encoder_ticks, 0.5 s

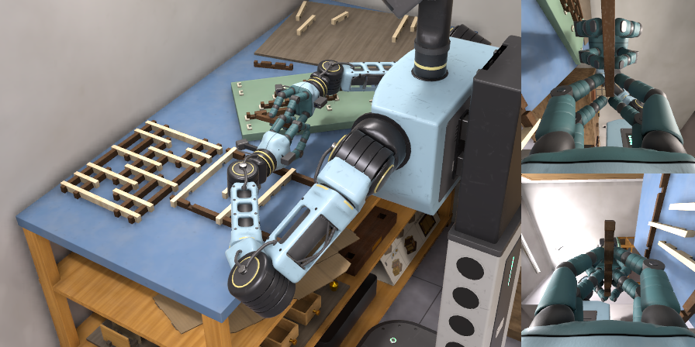R joints 24 47 -40 114 -46 46 -79, 405 -8 965, 1 100 0, 0 0 -100, 6, tips 19 -10 131, 19 12 131, -19 11 131, -19 -11 131. L joints 19 58 -44 126 -40 37 -85, 347 7 964, 0 -100 0, 0 0 100, 12, tips 19 16 131, 19 -13 131, -19 -9 130, -19 8 130. Torso joints 625. Base. Camera -421 1205 1911, 48 -64 -60, -83 -56 -6
2318,2587,1594,3344,1522,2567,1151,6,19,-10,131,19,12,131,-19,11,131,-19,-11,131,2268,2703,1550,3486,1594,2466,1076,12,19,16,131,19,-13,131,-19,-9,130,-19,8,130,625,0,0,2048

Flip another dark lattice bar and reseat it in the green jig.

2318,2587,1594,3344,1521,2567,1151,0,19,3,125,19,-8,121,-19,-9,121,-19,6,122,2253,2716,1567,3486,1610,2477,1062,23,19,19,131,19,-20,131,-19,-19,131,-19,20,131,625,0,0,2048
